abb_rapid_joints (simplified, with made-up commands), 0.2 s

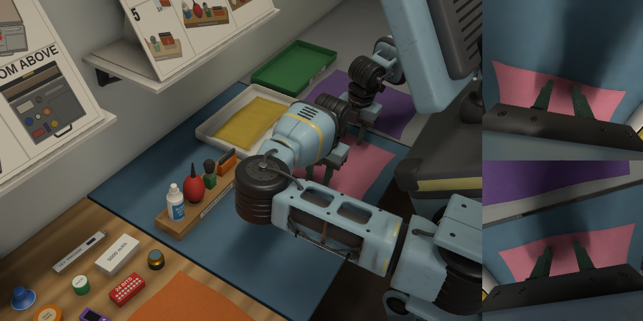R joints 126 60 -98 127 -93 85 -21, 420 -255 794, -1 -1 -100, -100 3 1, 41. L joints 121 7 -92 101 87 -88 3, 423 -45 794, 0 0 -100, 100 -2 0, 37. Torso joints 296. Base. Camera 152 754 1574, 40 -63 -66, -83 -55 3
T_ROB_R: MoveAbsJ [126.4,59.5,-98.4,126.8,-92.7,84.6,-21.2], v10, fine, tool0;
T_ROB_R: g_MoveTo 40.9;
T_ROB_L: MoveAbsJ [121.5,7.3,-92.4,101.3,86.9,-87.6,3.2], v10, fine, tool0;
T_ROB_L: g_MoveTo 36.7;
Set_torso [296.2];
Set_base [0.0,0.0,0.0];

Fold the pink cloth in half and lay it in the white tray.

T_ROB_R: MoveAbsJ [125.9,59.1,-98.4,125.1,-91.8,84.4,-22.5], v40, fine, tool0;
T_ROB_R: g_MoveTo 30.9;
T_ROB_L: MoveAbsJ [121.1,7.3,-92.6,100.6,86.6,-87.3,2.5], v20, fine, tool0;
T_ROB_L: g_MoveTo 26.7;
Set_base [0.0,-0.1,0.0];
